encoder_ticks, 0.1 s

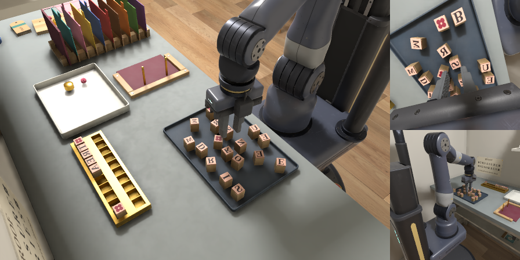R joints -12 2 105 0 72 110, 351 61 850, 1 0 -100, -99 14 -1, 26. Torso joints 284. Base. Camera 706 423 1390, -39 -55 -74, -82 58 0
1914,2073,3248,2048,2865,3297,26,284,0,0,2048

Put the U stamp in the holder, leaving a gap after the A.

1859,2003,3309,2050,2878,3365,26,284,0,0,2048
